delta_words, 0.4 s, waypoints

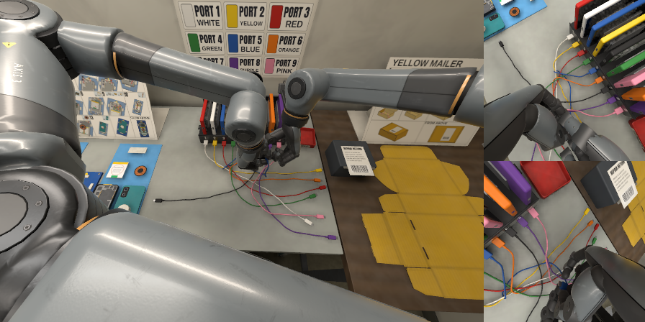R 73 450 299, -71 65 -26, 70 70 -15, 10, tips 17 28 107, 25 64 109, 6 44 75, -13 40 66. L 69 442 292, 70 69 17, 70 -71 -4, 1, tips 16 -37 123, 24 -56 125, 6 -54 124, -13 -42 57. Base. Head 18 58. Camera 577, 0 84 54, 100 0 0

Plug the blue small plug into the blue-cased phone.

R right 2 up 1 away 1 close 1t500500500i500500500m500500502r500500499 L right 0 close 1t502489497i499506498m500506498r500499500 E500500
